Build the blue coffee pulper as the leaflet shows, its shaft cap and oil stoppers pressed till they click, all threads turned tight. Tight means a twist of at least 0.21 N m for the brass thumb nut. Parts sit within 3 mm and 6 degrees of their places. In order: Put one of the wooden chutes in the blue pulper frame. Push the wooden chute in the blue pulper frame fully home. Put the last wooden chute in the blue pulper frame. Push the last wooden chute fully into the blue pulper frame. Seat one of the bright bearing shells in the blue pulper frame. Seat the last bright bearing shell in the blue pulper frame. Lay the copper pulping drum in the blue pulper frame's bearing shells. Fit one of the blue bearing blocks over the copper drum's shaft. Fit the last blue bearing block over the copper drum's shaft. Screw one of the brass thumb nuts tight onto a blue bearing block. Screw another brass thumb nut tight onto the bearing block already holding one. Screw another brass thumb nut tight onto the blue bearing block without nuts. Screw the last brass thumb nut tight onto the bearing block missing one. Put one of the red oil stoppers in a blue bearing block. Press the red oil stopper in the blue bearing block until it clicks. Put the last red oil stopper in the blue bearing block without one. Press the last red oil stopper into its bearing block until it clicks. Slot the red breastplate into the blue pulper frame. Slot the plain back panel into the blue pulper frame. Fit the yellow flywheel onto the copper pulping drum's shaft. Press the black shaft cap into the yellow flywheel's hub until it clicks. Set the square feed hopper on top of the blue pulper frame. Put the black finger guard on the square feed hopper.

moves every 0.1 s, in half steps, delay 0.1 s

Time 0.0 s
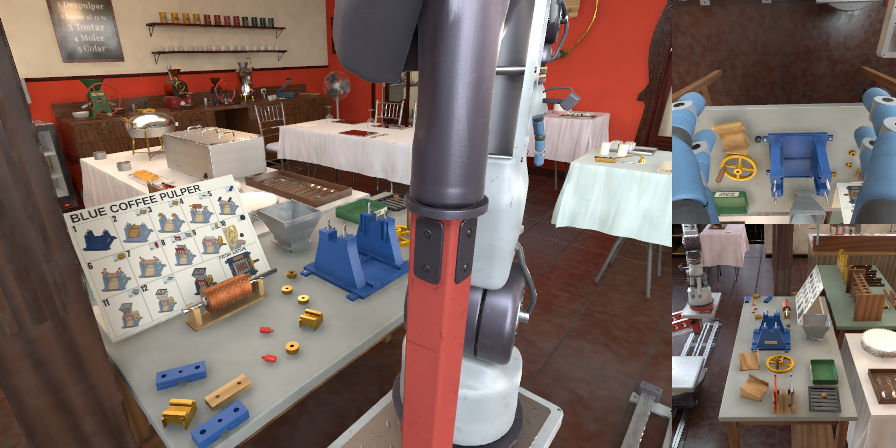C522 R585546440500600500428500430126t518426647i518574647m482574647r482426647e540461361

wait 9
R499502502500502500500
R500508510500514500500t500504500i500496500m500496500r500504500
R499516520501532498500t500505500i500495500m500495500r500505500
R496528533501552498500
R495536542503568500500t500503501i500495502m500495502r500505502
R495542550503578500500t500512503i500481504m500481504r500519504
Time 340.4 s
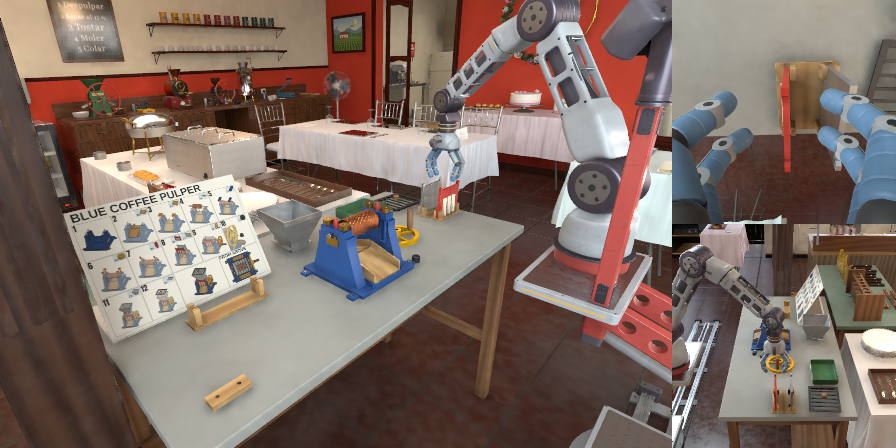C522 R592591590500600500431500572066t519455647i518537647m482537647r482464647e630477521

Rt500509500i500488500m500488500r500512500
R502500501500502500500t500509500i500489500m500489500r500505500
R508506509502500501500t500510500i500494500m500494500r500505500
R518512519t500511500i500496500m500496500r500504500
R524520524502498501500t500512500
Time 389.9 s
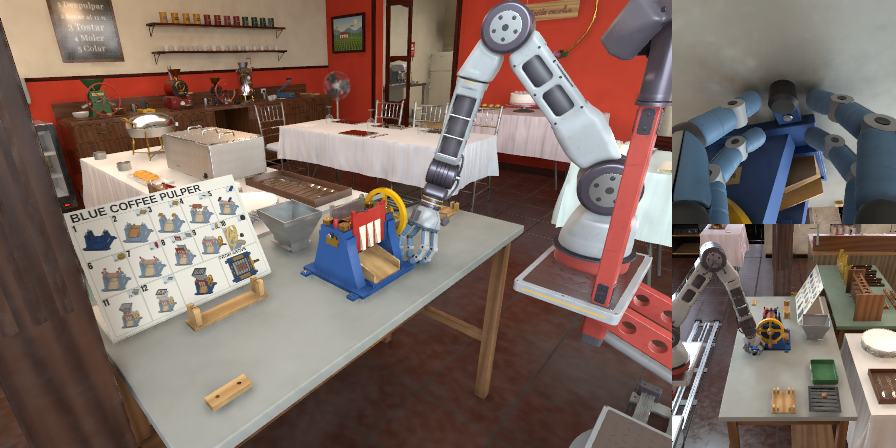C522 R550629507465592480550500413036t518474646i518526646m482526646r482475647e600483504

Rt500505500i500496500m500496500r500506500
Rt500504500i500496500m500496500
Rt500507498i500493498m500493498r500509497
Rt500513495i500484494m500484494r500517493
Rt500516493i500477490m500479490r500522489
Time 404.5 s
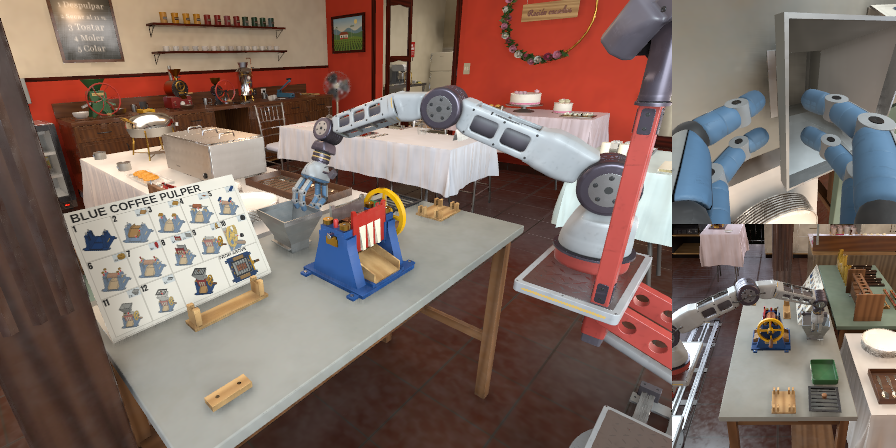C522 R473604553468590472432457441028t519478647i518522647m482522647r482478647e571527523

Rt500505500i500495500m500494500r500506500
Rt500505500i500495500m500494500r500505500
Rt500505500i500495500m500494500r500506500
Rt500505500i500495500m500494500r500506500
Rt500505500i500495500m500494500r500506500
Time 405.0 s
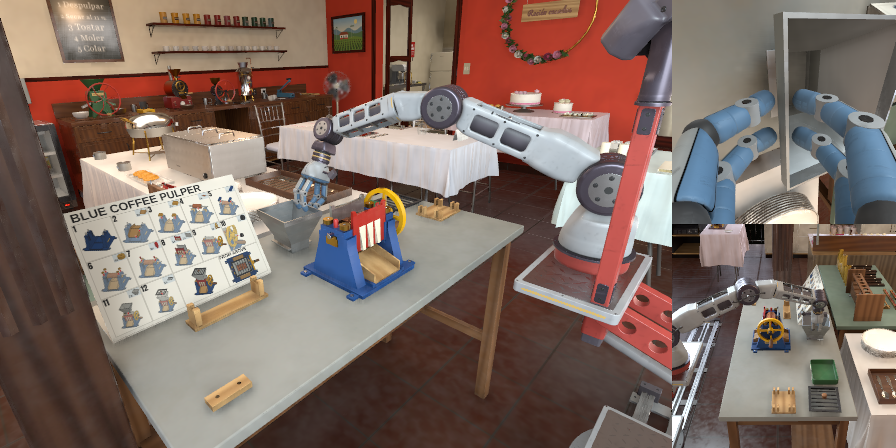C522 R472604553468590472431457441012t519486647i518514647m482514647r482486647e572527523

Rt500505500i500495500m500494500r500506500
Rt499500500i500494500m500494500r500501500
Rt500499500i500494500m500498500
Rt500506498i500493497m500491496r500510496
Rt500519491i500479488m500478487r500527486
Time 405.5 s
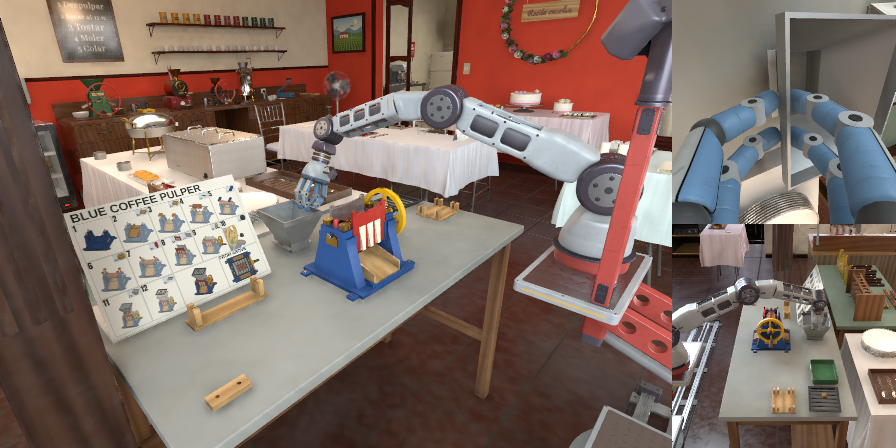C522 R473604553468590472431457441003t518489647i518508647m482507648r482489648e572527523

Rt500529483i500467476m500465475r500540473
Rt500529481i500463472m500461471r500541470
Rt500527483
Rm500461470r500539472
Ri500462471
R500498500499500502500
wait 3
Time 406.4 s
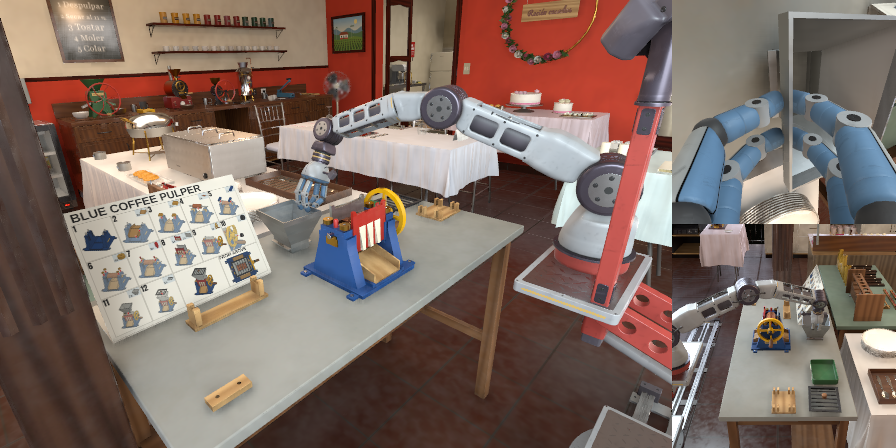C522 R473605553468591472431458441000t518494645i518507646m482506646r482493646e572527523

hold
R499496502
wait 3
R502472501
R504446498500504500500
R514412483501516498500
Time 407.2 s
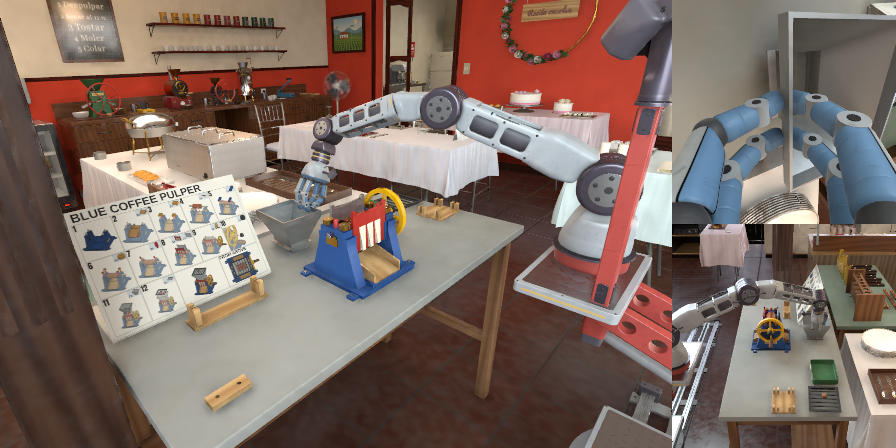C522 R472603553468591472431458441000t518494645i518507646m482507646r482493646e572527523

R526394464503530497500
R539378449504544495500t500525485i500460470m500460469r500537474
R545382444505554494500
R549386436505558494500
R552390432505558497500
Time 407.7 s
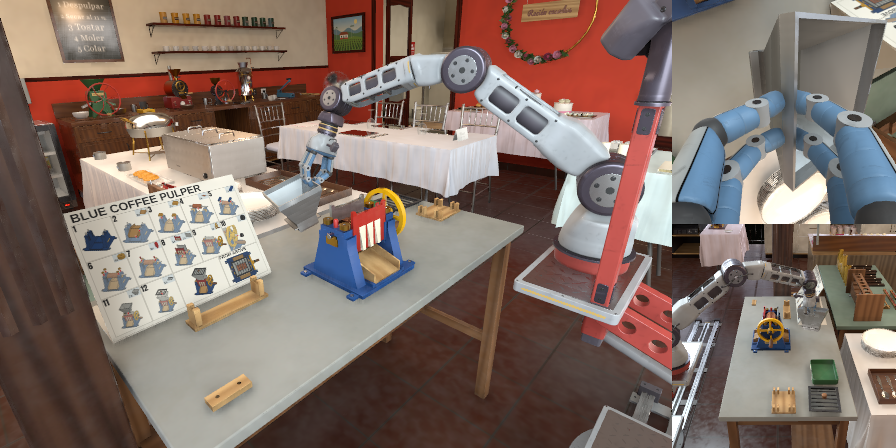C522 R479579545466593485415462462000t518494645i518508647m482507647r482494645e582501511

R557400423504558501500
R565412413503560503500i500460468m500459468
R572430404503560505500
R576446399504558508500
R578458393504558511500
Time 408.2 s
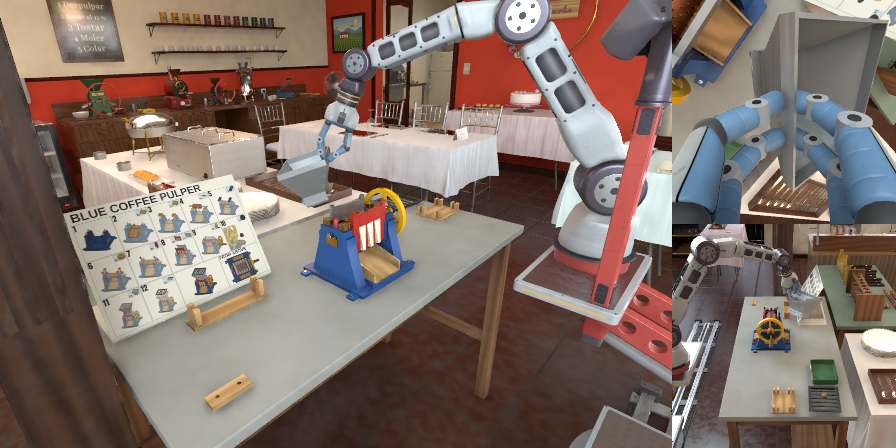C522 R495556526463593507407463508000t518494645i518508647m482507647r482494645e604476490

R579462392503556513500
R579464392503556515500t500524486r500537475
R580466395503554518500
R575474401503552518500
R566488412503544518500
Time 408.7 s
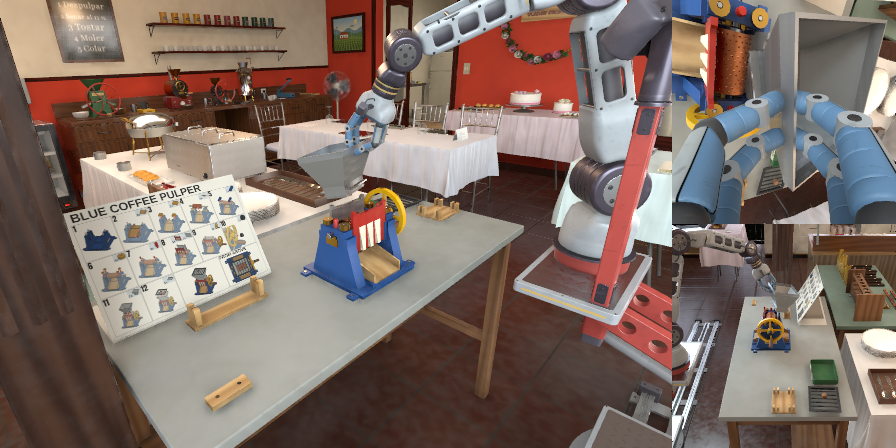C522 R515547500462588529426452547000t518494645i518508647m482507647r482494645e629465474

R541514443503530513500
R517534475
R503530497
hold
R500498500
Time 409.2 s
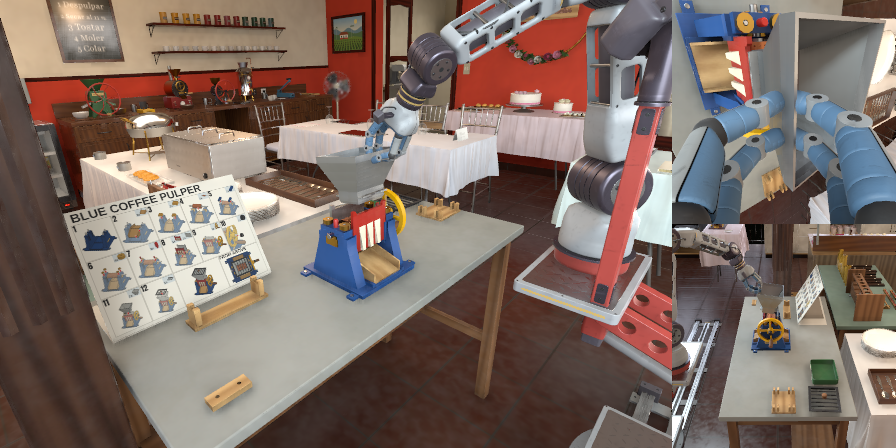C522 R524550488462584538442446561000t518494645i518508647m482507647r482494645e635463471

hold
R500498500
hold
R501498498503500503500t500523487i500459467m500459467r500536476
R501502498507500508500
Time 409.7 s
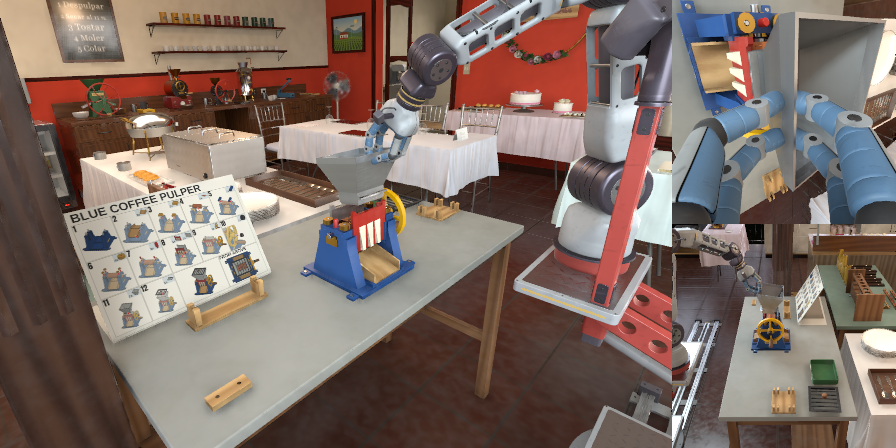C522 R524550488462584538442446561000t518494645i518508647m482507647r482494645e635463471

R503508497511498512500
R504510495514498514500
R502510494514498514500
R502508494511498512500
R501504496508498506500
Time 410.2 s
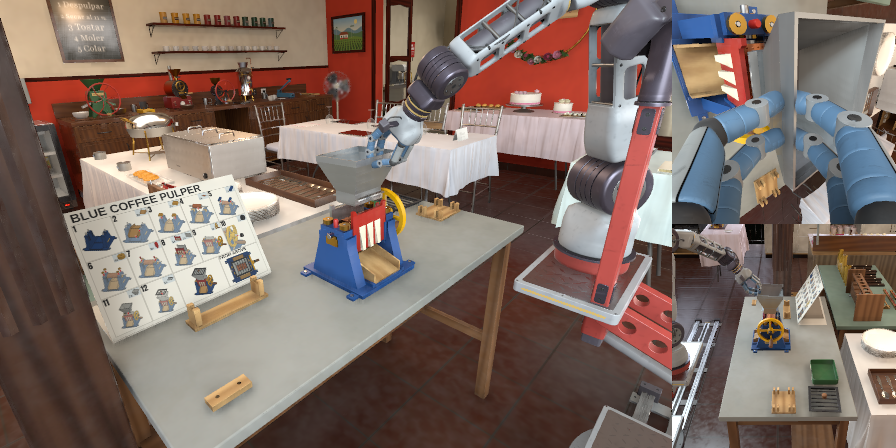C522 R524552488455578544446437556000t518494645i518508647m482507647r482493645e637463470

R501502498
R500504500
R502508501i500459466m500458466
R502510501
R500510500
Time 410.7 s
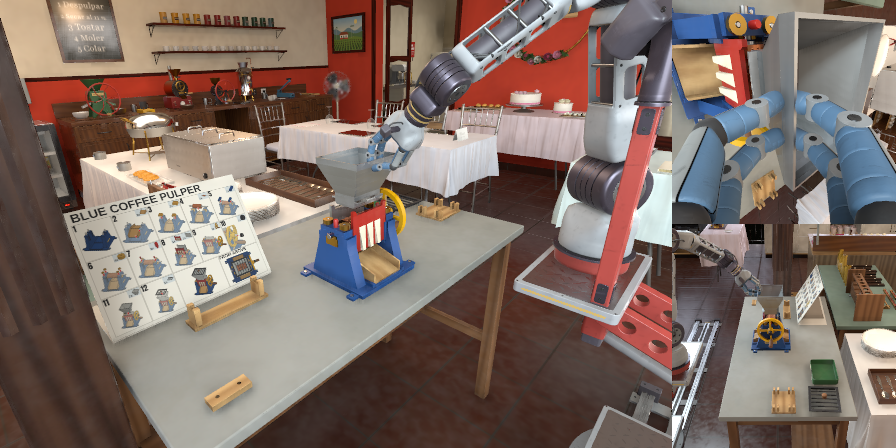C522 R524554488453576546447435554000t518494645i518508647m482507647r482493645e636463469

R500510500
R500510500
R502510501
R500510500r499536477
R501508498
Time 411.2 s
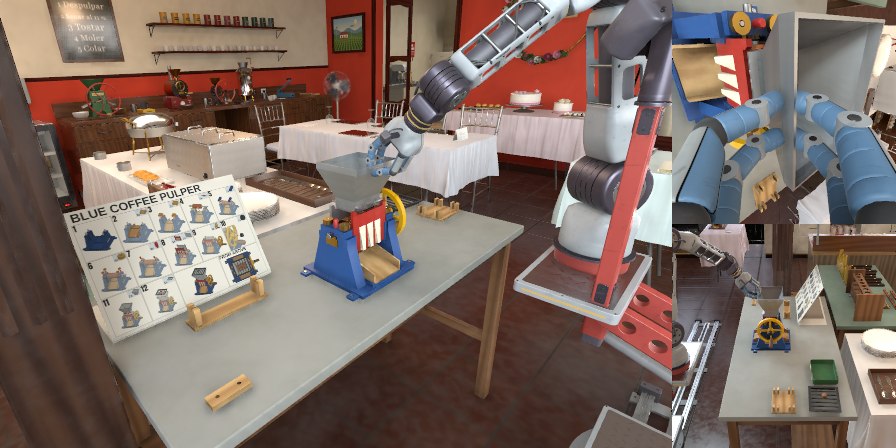C522 R524557488453576546447435554000t518494645i518508647m482507647r482493645e635463469

R501508498
R501510498
R500510500
R500510500
R500508500
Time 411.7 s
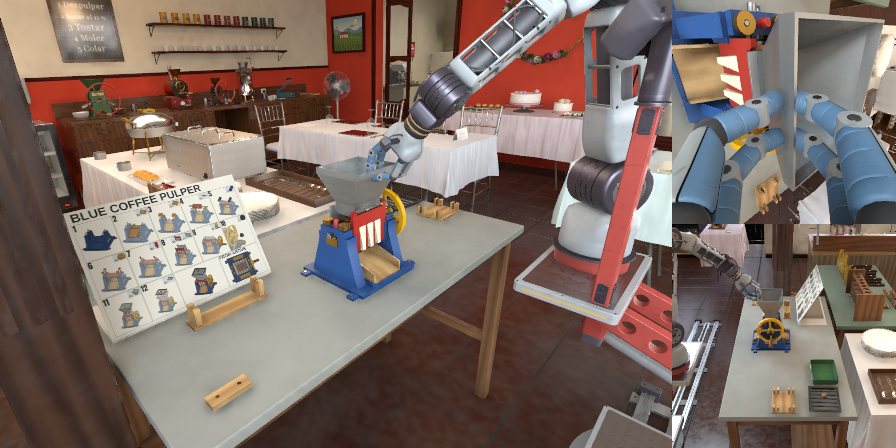C522 R524561488453576546447435554000t518494645i518508647m482507647r482493646e633464469

R500510500
R500508500
R500498500t500523488i499459465m499458465r499535478
hold
hold
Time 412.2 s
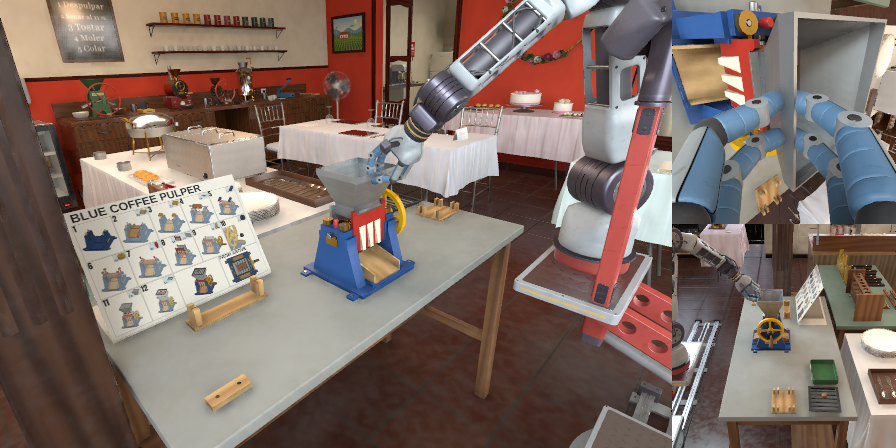C522 R524562487453576546447434554000t518494645i518508647m482507647r482493645e632464469

R502498501
hold
hold
Rt501522488i499460470m499460469r499533480
R502500501500500500500t500511495i500478487m500478487r500517492
Rt499500500i500499500m500499500r500501500
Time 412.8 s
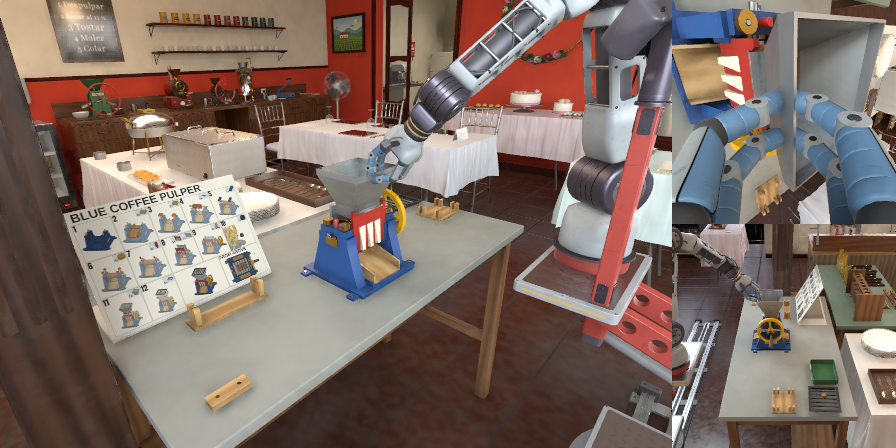C522 R524562488453576546447435554000t519494645i518508647m482507647r482493645e632464469

Rt500499500i500501500m500501500r500499500
Rt500499500
Rt500499500i500499499m500499499r500499500
Rt500498500i500500499m500500499r500499500
Rt500494500i500504499m500504499r500495500
Rt500489500i500509498m500510498r500489500
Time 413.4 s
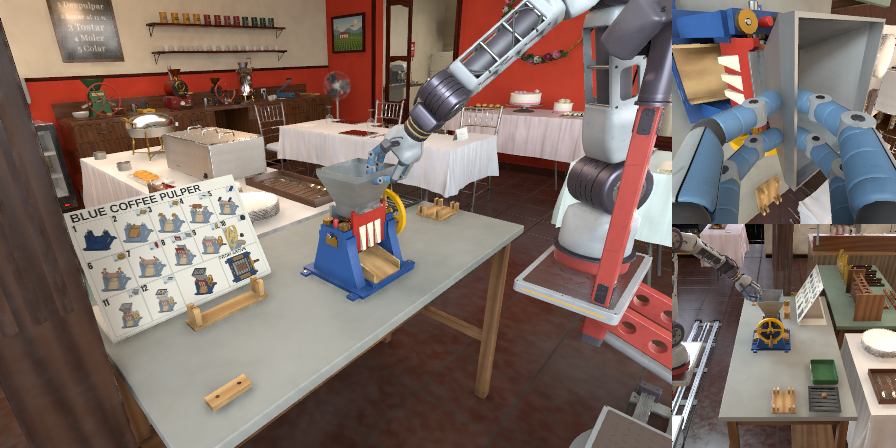C522 R524562488453576546447435554004t518491646i518511647m482510648r482491646e632464469

Rt500488500i500511499m500513498r500486500
Rt500493501i500508500m500508500r500491501
hold
R498502499
hold
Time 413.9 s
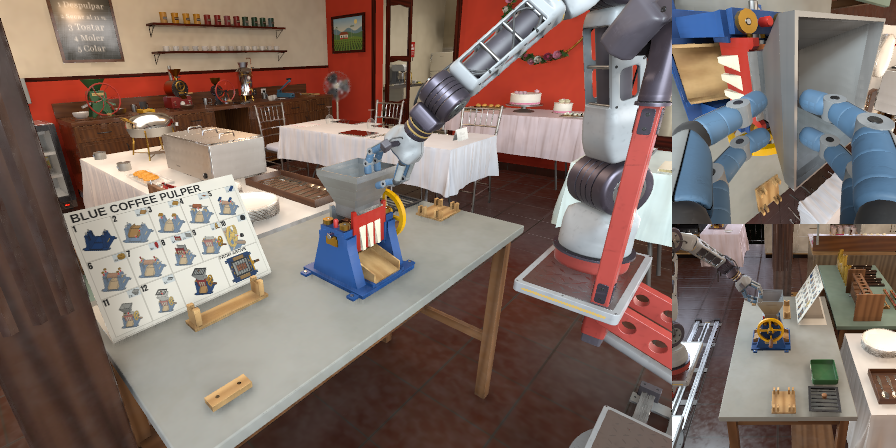C522 R524562488453576546447435554026t518479647i518521646m482522646r482479647e633464469

hold
hold
R505478494t500498500i500501500m500501500r500499500
R512454494t500495500i500505500m500505500r500495500
R521434519500498497500t500494500i500506500m500506500r500494500
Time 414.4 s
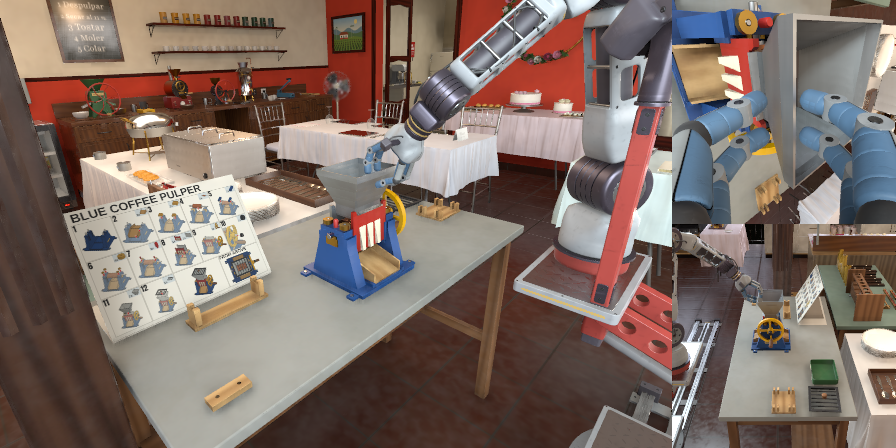C522 R525560487453576546447434554027t518478647i518522646m482522647r482478647e633464469

R524434556500494490500
R527440591501490486500
R525450613501486483500
R525456623501486483500
R523458624501486483500
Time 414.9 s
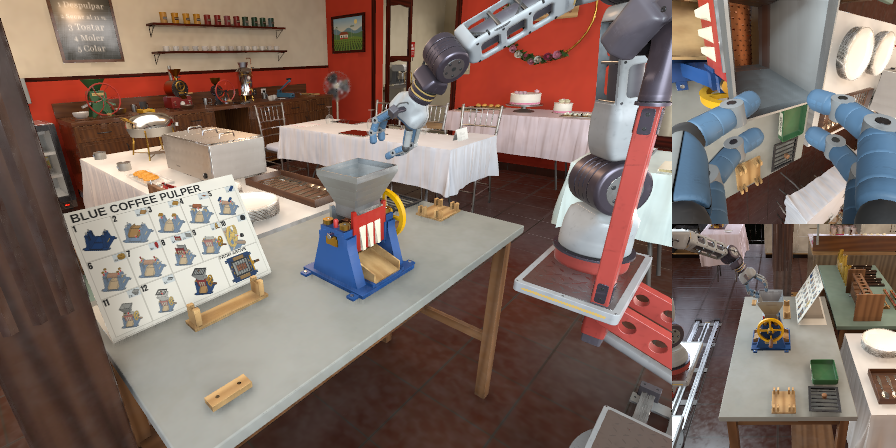C522 R531545506457580542437440549038t518473647i518527646m482527647r482473647e645462472

R525462625503486484500
R525468628503484484500
R525476628501484483500
R525484628501484483500
R527492629501484483500
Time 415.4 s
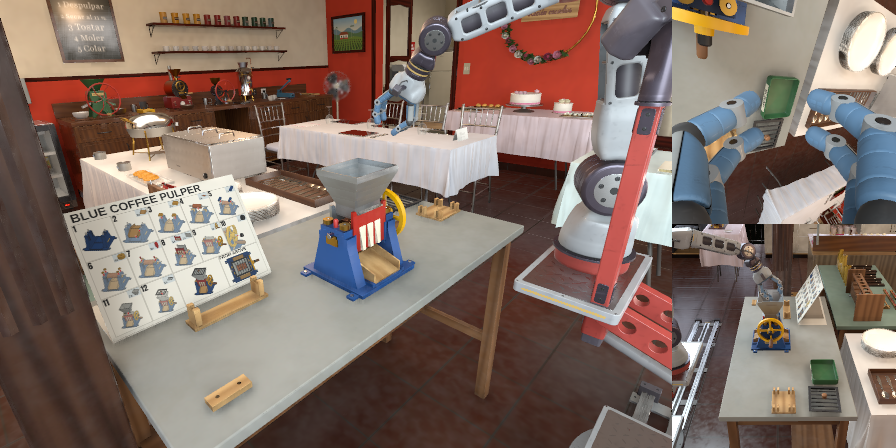C522 R537537537464586537423450540038t518473647i518527646m482527647r482473647e645462476

R527496629501484483500
R525500631500484484500
R525500631500484484500
R525504631500484484500
R525510628500484484500
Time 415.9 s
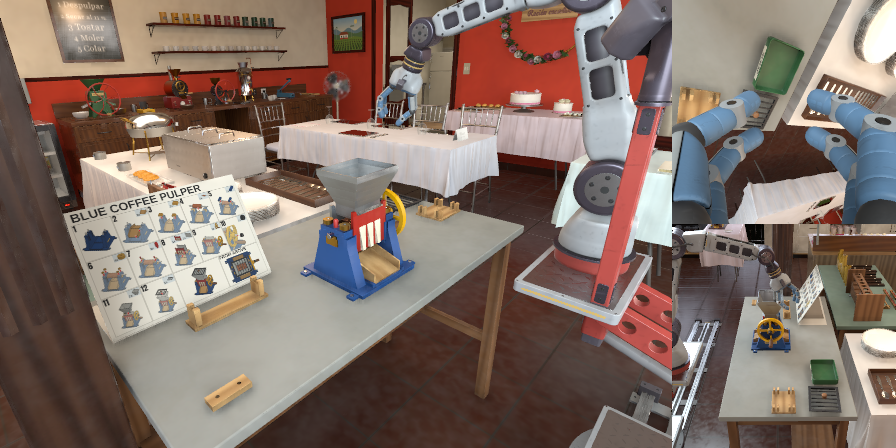C522 R543536570471590531412462528038t518473647i518527646m482527647r482473647e635465489

R525526625500482484500
R523546618500482484500
R518572605500482484500
R517590591498482486500
R516604579497482485500
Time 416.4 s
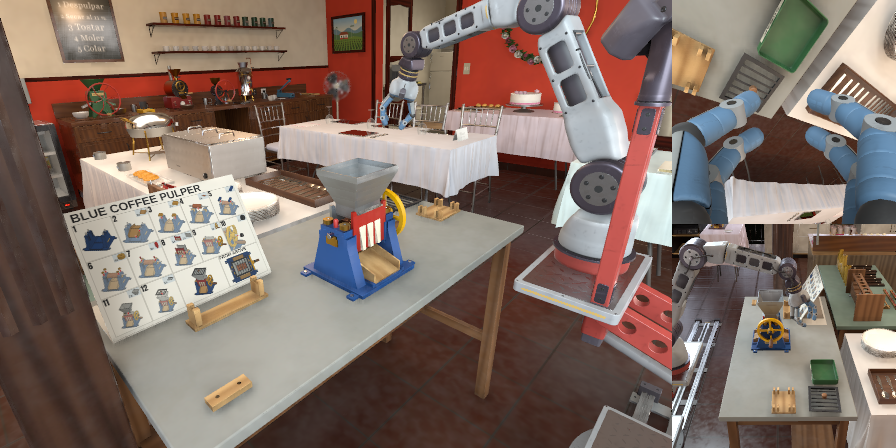C522 R549547599479594526404474514038t518473647i518527646m482527647r482473647e623473509

R513610573496484486500
R512612568497484487500
R514612568497484487500
R513612567497482487500
R513612570497482487500
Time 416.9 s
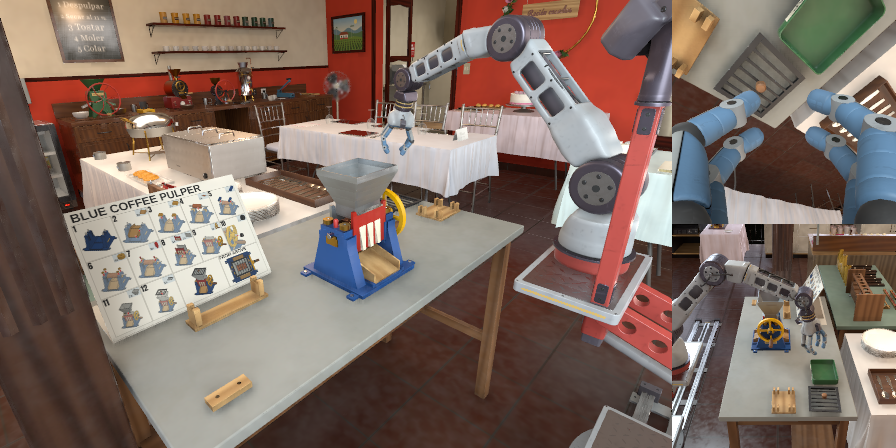C522 R552575617487597520401486500038t518473647i518527646m482527647r482473647e615487528

R513612570497482487500
R512612568496482489500
R513606564496484489500
R510596557496486489500
R509574546496488492500
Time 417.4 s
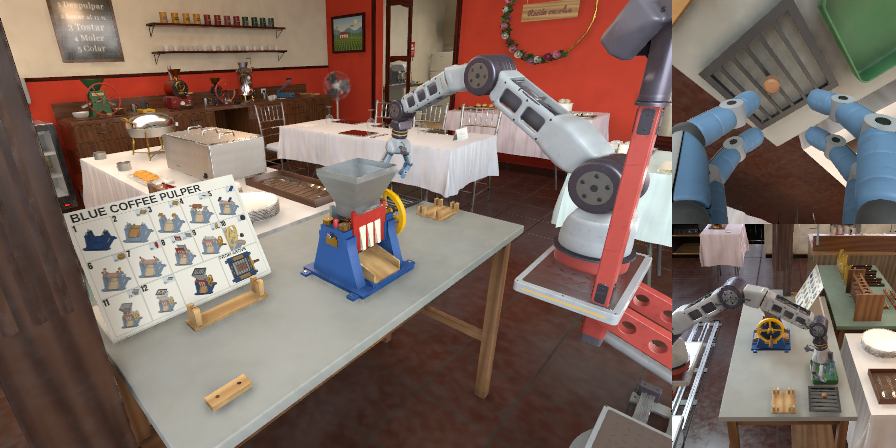C522 R555600632493599515401495487038t518473647i518527646m482527647r482473647e608509547

R506552533498492496500
R502526517501496498500
R501510506501498498500
hold
hold
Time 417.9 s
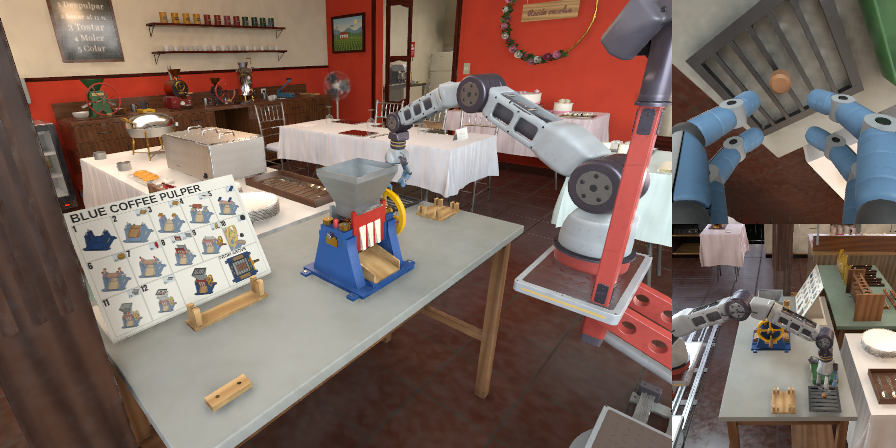C522 R557612639497599513402500480038t518473647i518527646m482527647r482473647e606522554

hold
R500512500
R502524501500498500500
R502536504
R502534504
R500536503
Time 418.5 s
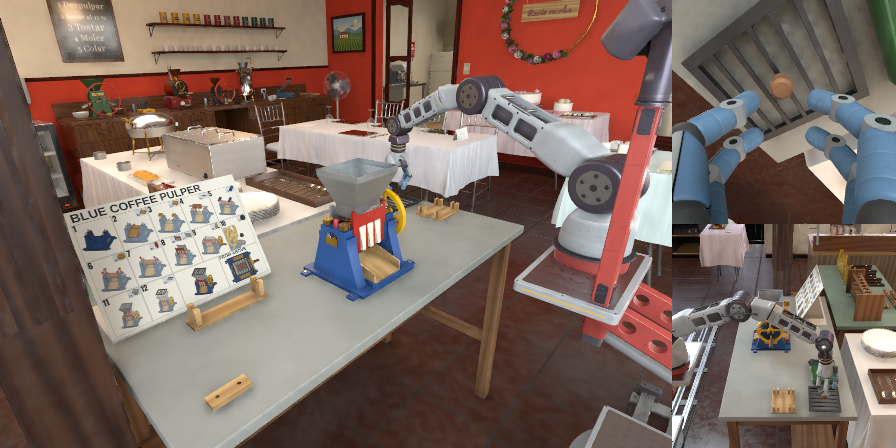C522 R557616640497599513402500479038t518473647i518527646m482527647r482473647e605523555

R500534503
R499532504
R499530504
hold
hold
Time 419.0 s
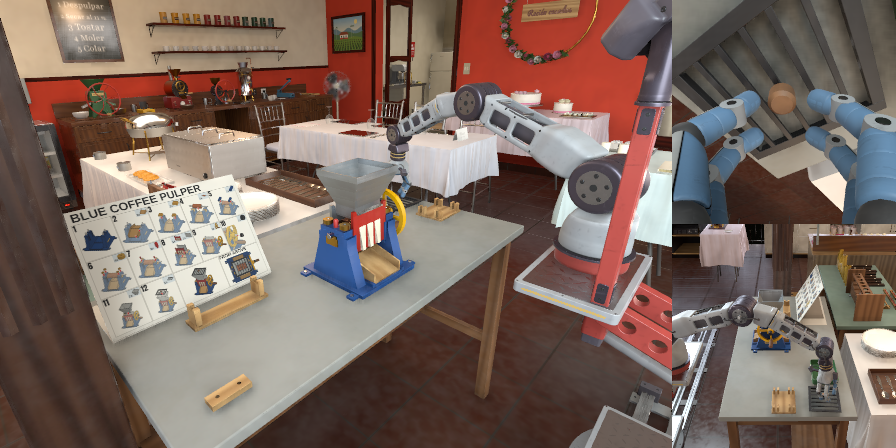C522 R557624641497599513402500479038t518473647i518527646m482527647r482473647e604528557

R500500500
R500502500
hold
Rt500504500i500497500m500496500r500504500
Rt500505500i500495500m500495500r500505500
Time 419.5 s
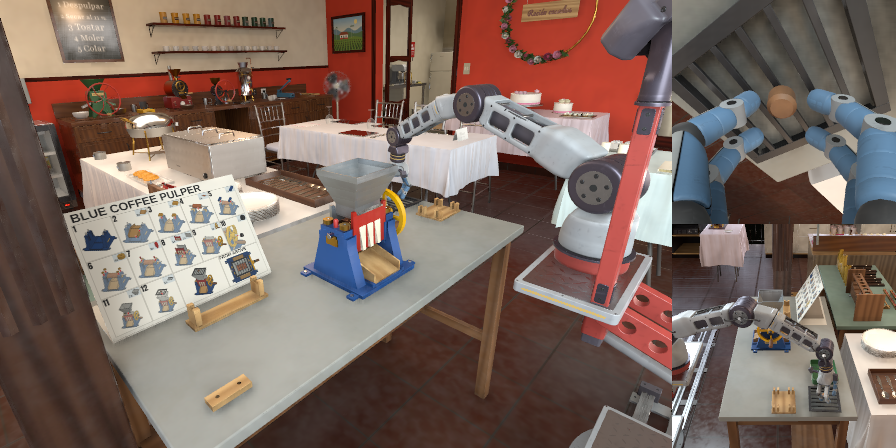C522 R557625641497599513402500480038t518473647i518527646m482527647r482473647e604529557

Rt500506500m500495500r500505500
Rt500505500i500495500m500495500r500505500
Rt500505500i500495500m500495500r500505500
Rt500505500i500495500m500495500r500505500
Rt500501500i500495500m500495500r500505500
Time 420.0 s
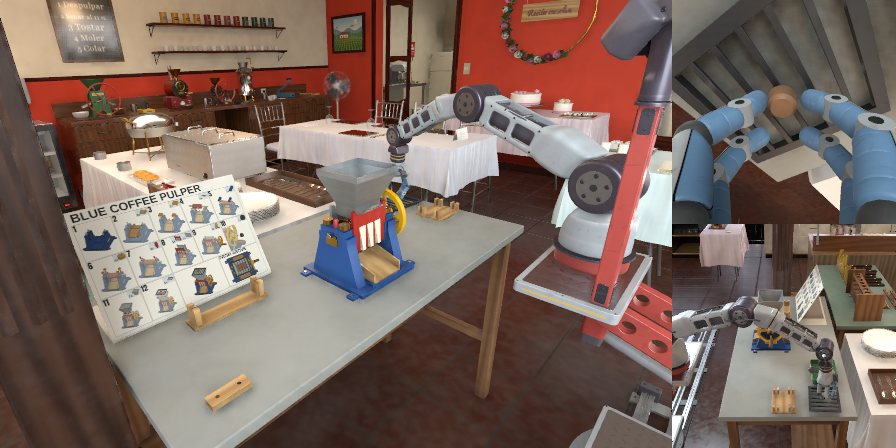C522 R557625641497599513402500480025t518480647i518521646m482521647r482479647e604529557

Rt500499500i500495500m500495500r500506500
Ri500501500m500495500r500506500
Ri500501500m500495500r500506500
Rm500495500r500506500
Rm500495500r500506500
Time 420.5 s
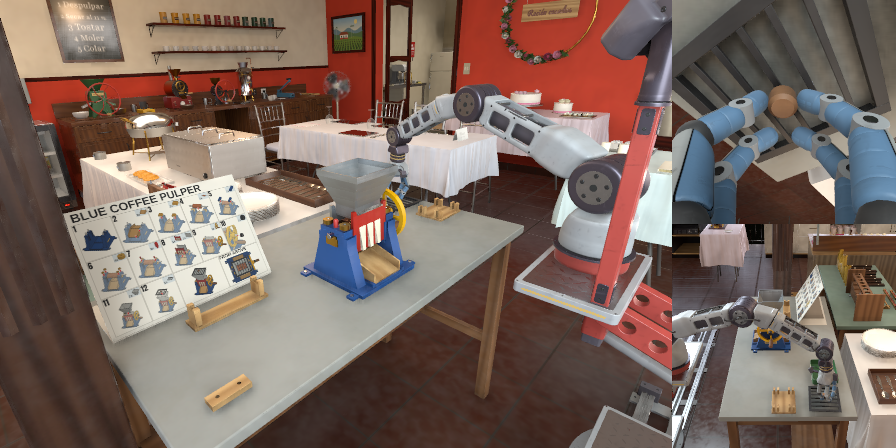C522 R557625641497599513402500480023t518480647i518519647m482514647r482487647e604529557

Rm500495500r500506500
Rm500495500r500506500
Rm500494500
Rt500510497i500487496m500489495r500511495
Rt500503499i500498499m500497499r500502499
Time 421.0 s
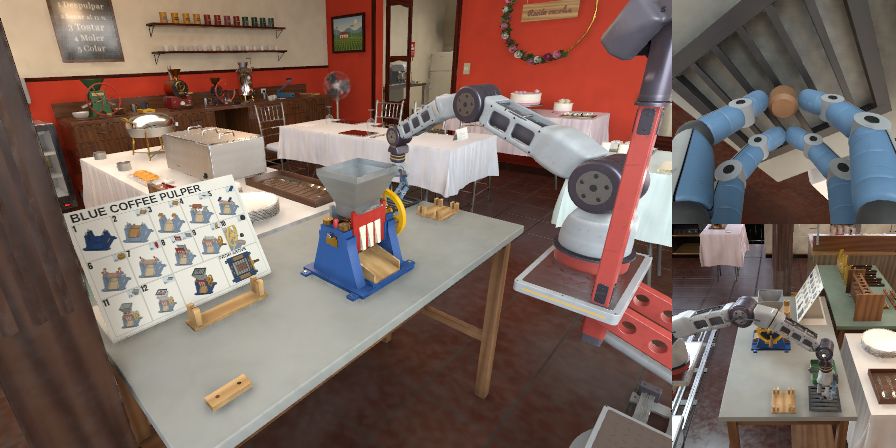C522 R557625641497599513402500480023t518480647i518519647m482507648r482494648e604529557

Ri500497499m500496498r500505498
Rt500510496i500486494m500484492r500517492
Rt500519492i500473488m500472484r500528483
Rt500523489i500468484m500467479r500533478
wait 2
R500474500
R498448496
R490416477
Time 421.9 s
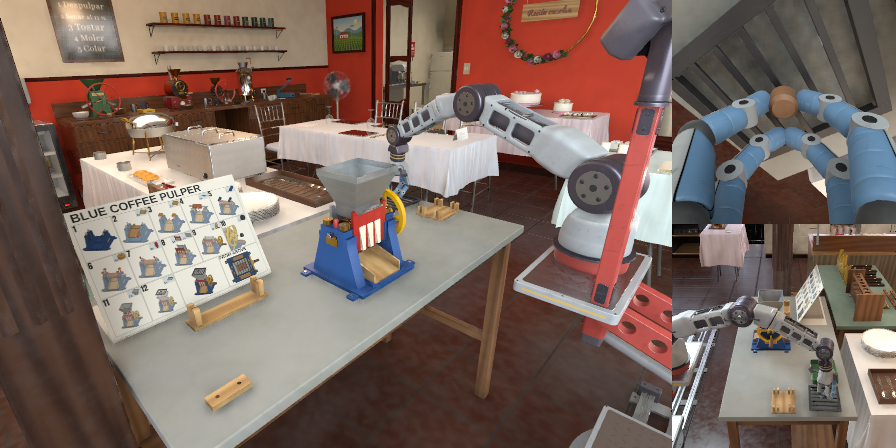C522 R557623641497599513402500480017t518483646i518517646m482505646r482496647e604528557

R484404453
R474390433
R472392423
R470394419
R473394419
